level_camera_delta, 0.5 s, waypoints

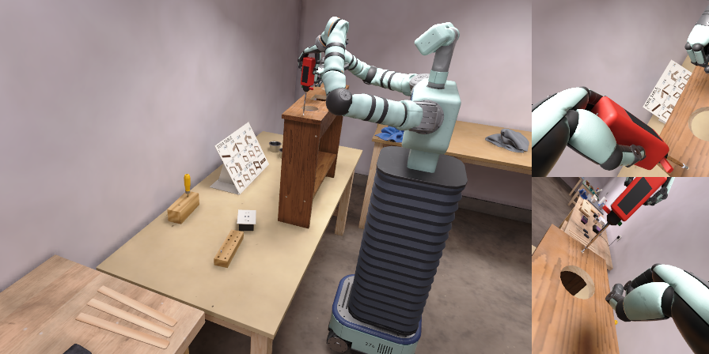R 240 440 1689, -21 96 -18, -73 -28 -62, 0, tips 29 54 86, 17 35 54, 5 34 53. L 182 320 1507, -8 99 9, 73 12 -68, 36, tips 15 -14 104, 17 -63 105, 2 -62 104. Base. Camera 1787, 2 47 88, 100 -4 0

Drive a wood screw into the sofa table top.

R498500500500500500500t500501500i500500500m500500500 L497511500499501499485t499472491i500515497m501511498 B500500500
